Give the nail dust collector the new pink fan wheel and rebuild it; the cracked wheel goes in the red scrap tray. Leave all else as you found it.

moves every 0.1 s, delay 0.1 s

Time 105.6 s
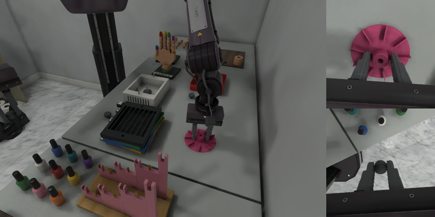C538 R395583346500600500434500425021e344484392 L531622362500600500401500516036e522512426

hold
L500499502
hold
hold
hold
hold
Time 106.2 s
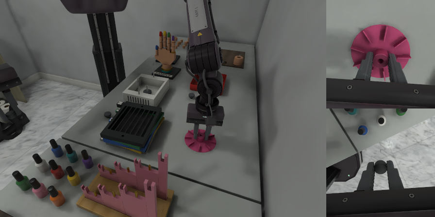C538 R395583346500600500434500425021e344484392 L531623362500600500401500516026e522512426

hold
hold
hold
L500499504
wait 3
L499486502
L499471502
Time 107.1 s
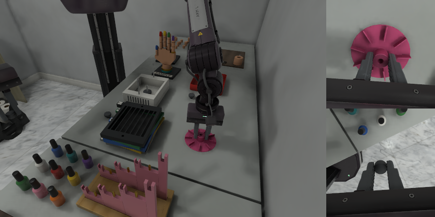C538 R395583346500600500434500425021e344484392 L531622362500600500401500516026e524511427

L500458502
L499452503
L497448502
L493449503500501500500
L482454505500503500500
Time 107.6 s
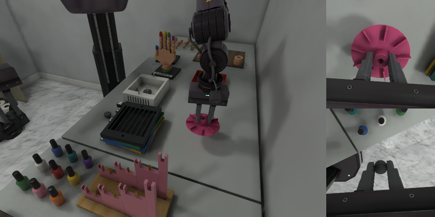C538 R395583346500600500434500425021e344484392 L531598362500600500401500516026e533495432

L470462507501504500500e500478501
L459475508501506500500e496486497
L452487509500507500500e494493495
L449494510500507500500e491497492
L449497510500507500500e487499489
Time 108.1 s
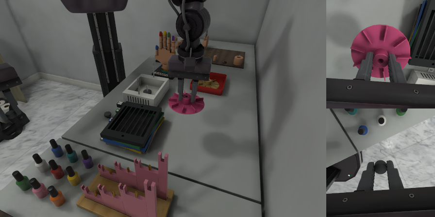C538 R395583346500600500434500425021e344484392 L511583366501600499404501526026e533488432

L448498510500507501500e483500486
L449498510500507501500
L449497510500508500500
L449497510500508500500e474493483
L449498510500507500500e471490483
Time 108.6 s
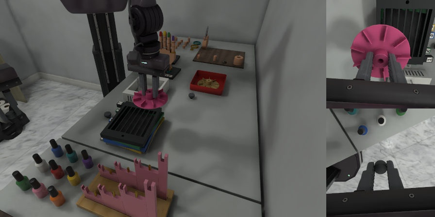C538 R395583346500600500434500425021e344484392 L482582371500600500408500540026e523486425

L450497510500507501500e471496484
L450498510500507501500
L450498510500507500500
L450498510500508500500
L452497510500507500500
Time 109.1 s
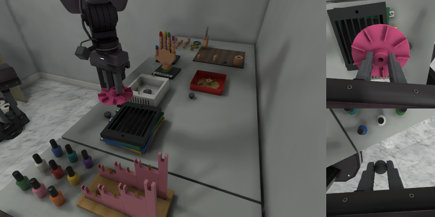C538 R395583346500600500434500425021e344484392 L454581376500600500415500552026e507486417

L461497508500506501500e469500491
L473498506500504501500e477495495
L487499504e487495498
L498499503500501500500e494499499
hold
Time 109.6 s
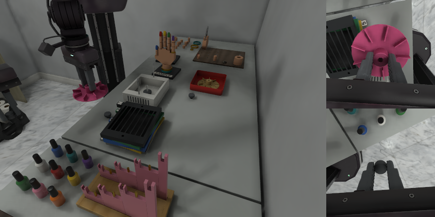C538 R395583346500600500434500425021e344484392 L438581379500600500419500558026e497484415

L501499501
hold
hold
hold
L501500501
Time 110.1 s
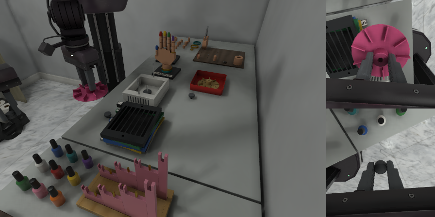C538 R395583346500600500434500425021e344484392 L438581378500600500419500559026e497484415

hold
hold
L501499501
hold
B497502504
B487507516
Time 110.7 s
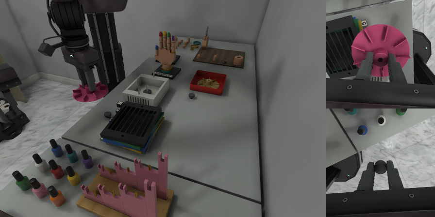C538 R395583346500600500434500425021e344484392 L439581378500600500419500559026e498484415

B474514533
B462520549
B453524560
B448525565
B449525565
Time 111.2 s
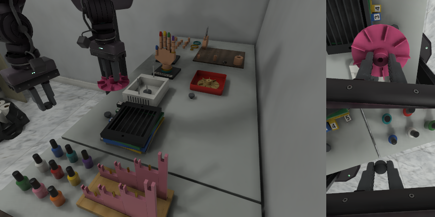C538 R424583364500600500447500415021e368483402 L461581403500600500411500545026e515484454

B454523559
B463519548
B474513534
B488506517
hold
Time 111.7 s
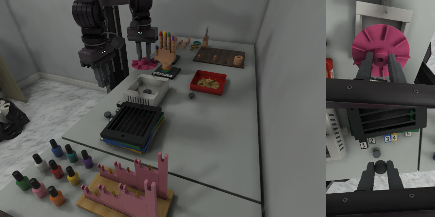C538 R451583389500600500464500407021e388484414 L481581435500600500404500528026e523484488

hold
hold
hold
hold
hold
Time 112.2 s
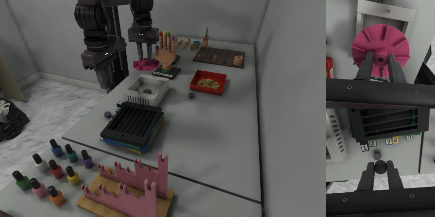C538 R450584387500600501464501407021e386484413 L480581432500600500404500528026e523484488

hold
hold
hold
L499513501
L498527501500499500500
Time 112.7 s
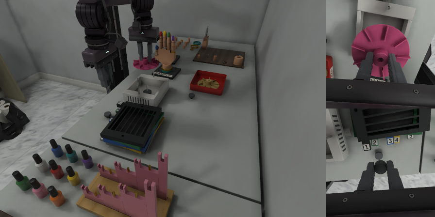C538 R450583388500600500464501407021e387484414 L480582433500600500404500528026e522486487

L499538502
L501541502
L501537502
L500529501e492517496
L500516501e493508496
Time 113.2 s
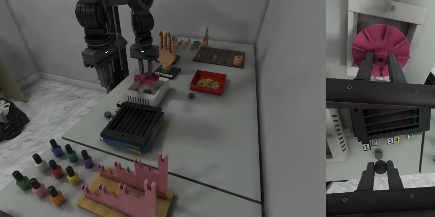C538 R450583388500600500464500407021e387484414 L480602433500600501404500527026e519498485

hold
hold
hold
hold
hold
L501499502
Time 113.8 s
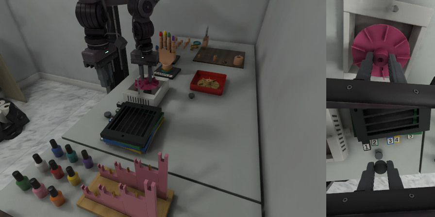C538 R450583388500600500464500407021e387484414 L480605433500600500404500527026e519498484

hold
L501499502
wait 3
L500501501501500500500
L500503501503500499500
L500505501
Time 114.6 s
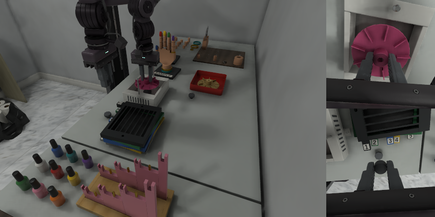C538 R450583388500600500464500407021e387484414 L480605433500600502404500527026e517499484

L500506501
L500507502500500500500
L500507502
L500505501
hold
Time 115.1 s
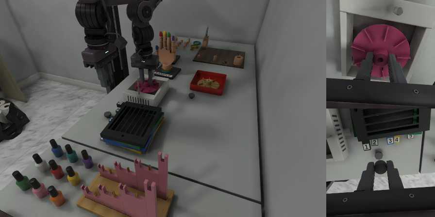C538 R450583388500600500464500407021e387484414 L480609433501600504404500527026e515501483

hold
L500504501
L500510501
L500512501
L501511501
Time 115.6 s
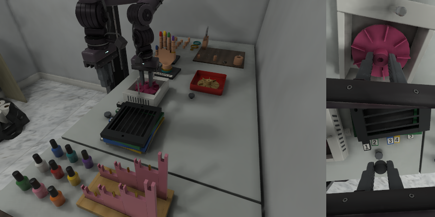C538 R450583388500600500464500407021e387484414 L480612433501600504404500527026e515504483

L500509501
L500506500500500500510
L500503501
hold
hold
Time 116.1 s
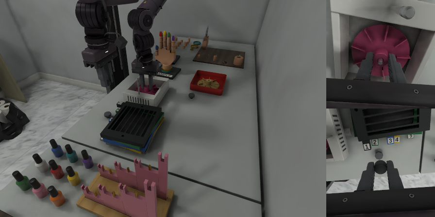C538 R450583388500600500464500407021e387484414 L480615433501600503404500527031e514506483

hold
hold
hold
hold
L501499501
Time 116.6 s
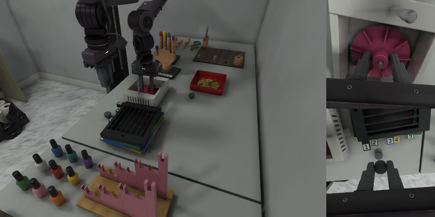C538 R450583388500600500464500407021e387484414 L480616433501600504404500527036e514506483

L501498501
L500488501
L500476501
L500466502e505478499
L500459502
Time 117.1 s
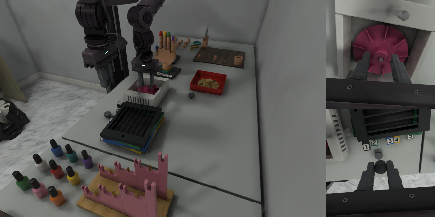C538 R450583388500600500464500407021e387484413 L480609433501600504404500527036e516500483

L501454502
L501454502500500500506
L502462502
L505473501
L513485501
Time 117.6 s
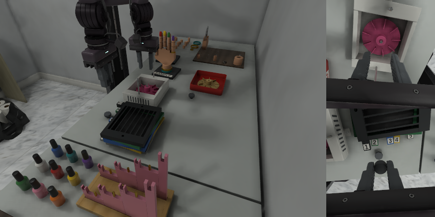C538 R450583388500600500464500407021e387484414 L481587433501600503404500527036e521488486

R501499503 L522492499
R508499513 L535497499e513495509
R515500524 L545499498499500500500e517495512
R522501535 L551500498498500500500e518497513
R527501543 L552500498e516500512
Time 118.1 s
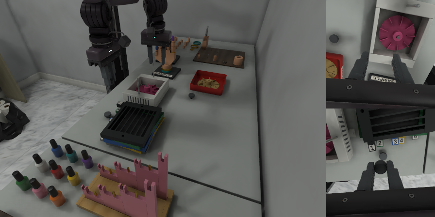C538 R455583394500600500464500407021e390484413 L498584431501600502404500527042e529485492

R528501545500499500500 L551500498499500501500e512500510
R528501545 L550502497
R528501545 L546511497499500500500
R527501544e532503504 L540521498
R525502541e531502505 L528531499499500499500
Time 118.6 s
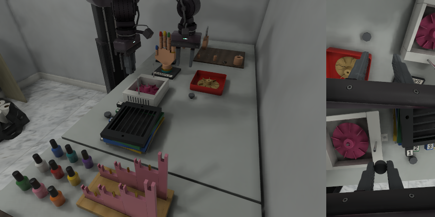C538 R470585419500600500464500407021e404486414 L525588429500600501404499527042e535487496

R523504536 L517538499
R516514527 L507541501
R509524517 L501540501499500500500
R503533508 L499534501
R500538502 L498526501
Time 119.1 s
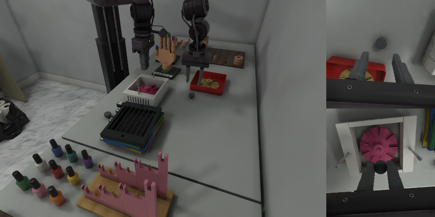C538 R480593433500600500464500407021e416493417 L532609429500600500404500527042e532501493

R499535500e510519503 L499514501
R499527501
R499513501
hold
R499499500
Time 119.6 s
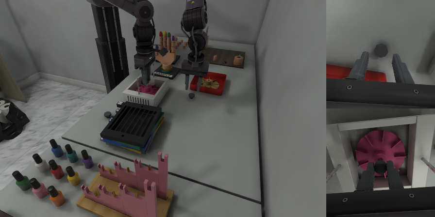C538 R480607433500600500464500407021e418499417 L532614428500600500404500527042e531504493

hold
hold
hold
L498500501
hold
hold
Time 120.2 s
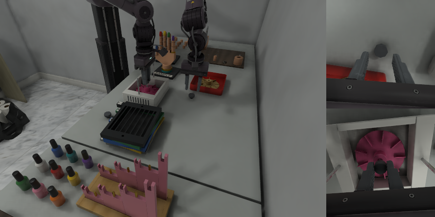C538 R480607433500600500464500407021e418499417 L532614428500600500404500527042e531504493

hold
R500504501
R500508501
R499509501
R499507501
R500506501
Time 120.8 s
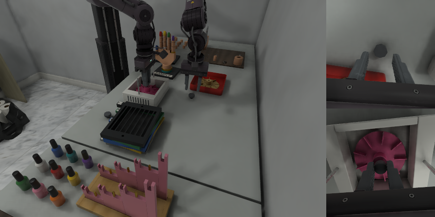C538 R480610433500600500464500407021e419501418 L532614428500600500404500527042e531504493

R500506501
R500508500
R499507500
R499508500
hold
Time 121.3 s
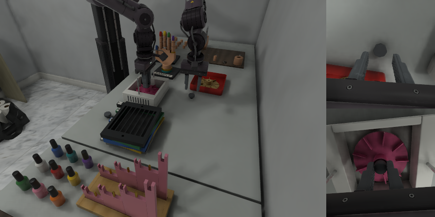C538 R480612433500600500464500407021e419503418 L531614429500600500404500527042e530504493

hold
hold
R499502500
R499498500
R500497500
L499498502
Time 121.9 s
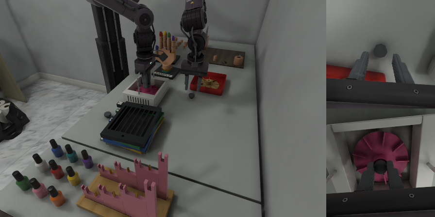C538 R480612434500600501465501407021e419503418 L532615428500600500404500527042e531504493

R500497500
hold
hold
R500498500
R500499500500500500511
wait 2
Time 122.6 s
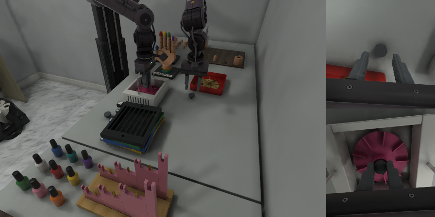C538 R480612434500600500464500407021e419503418 L532614428500600500404500527042e531504493

hold
hold
hold
R499497502
R499486501
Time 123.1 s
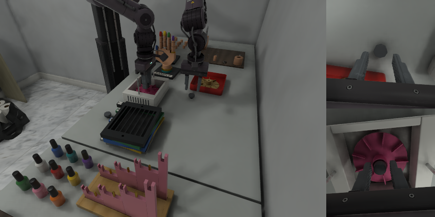C538 R480612433500600500464500407032e419502418 L532614428500600500404500527042e531504493

R499473501e498482498
R499461501
R499455501
R498459499
R496468495
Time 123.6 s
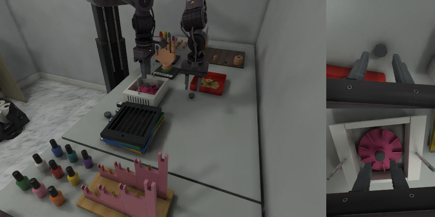C538 R480594433500600500465500407032e415491416 L532614428500600500404500527042e531504493

R492480488500499500500
R487489480
R480496469500498500500e478493495
R474499461500498500500e477494496
R472499457500498500500
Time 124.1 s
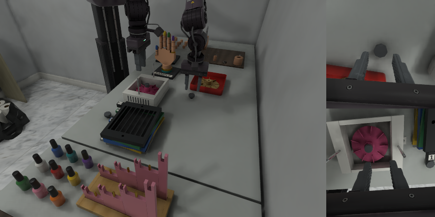C538 R473586422500600500467500406032e404486414 L532614428500600500404500527042e531504493

R472500458500498500500
R474505458499498500500
R476513462499498500500
R482525473500498500500e499510499
R488536484
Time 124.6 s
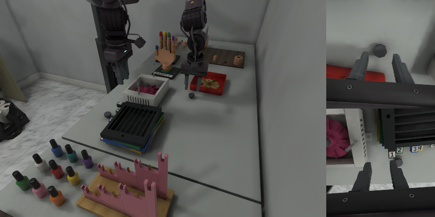C538 R459591399501600500470500405032e394488413 L531614428500600500404500527042e531504493

R495535494
R499527499
R500513502
R500503502499500500500
hold
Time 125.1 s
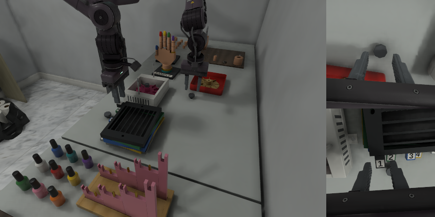C538 R457605396500600500471500404032e396494413 L531614428500600500404500527042e531504493

R500499502
hold
hold
R501499502
hold
hold
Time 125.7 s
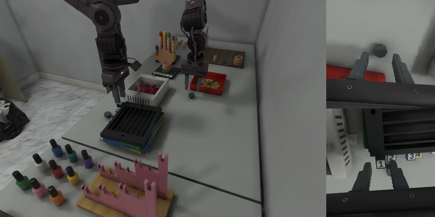C538 R457605396500600500471500404032e396494413 L531614428500600500404500527042e531504493

hold
R500509501
R500518501
R500519501
R500514501
R499507502
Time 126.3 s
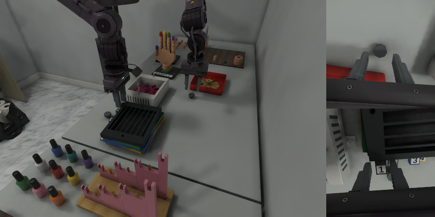C538 R458612396500600500471500404032e398499413 L532614428500600500404500527042e531504493

hold
hold
R500499501500500500468
hold
hold
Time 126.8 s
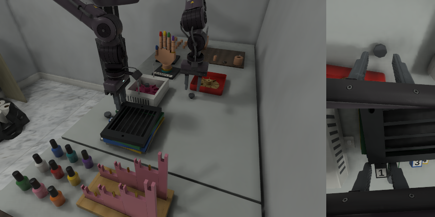C538 R457613396500600500471500404032e399499413 L531614428500600500404500527042e531504493

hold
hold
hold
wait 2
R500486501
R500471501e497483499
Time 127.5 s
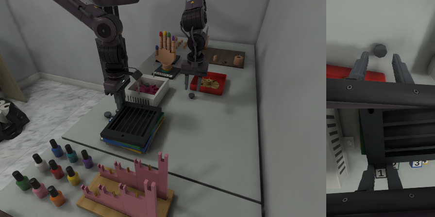C538 R457613396500600500471500404019e398498413 L531614428500600500404500527042e531504493

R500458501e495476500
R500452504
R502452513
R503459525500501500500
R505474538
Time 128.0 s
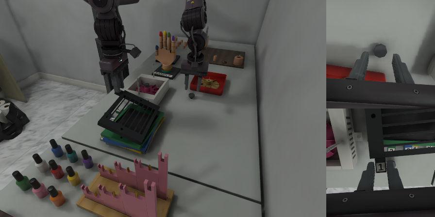C538 R458590400501600500471500404017e391486413 L531614428500600500404500527042e531504493

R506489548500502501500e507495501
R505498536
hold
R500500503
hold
